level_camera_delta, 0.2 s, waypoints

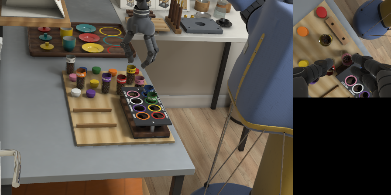R 76 803 1701, 7 100 -4, 89 -8 -45, 40, tips 0 -32 177, 15 30 178, -15 30 178. Base. Camera 960, 7 49 87, 99 -13 0

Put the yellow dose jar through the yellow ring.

R484510541502500501499t500501500i500499500m500499500 B500500500
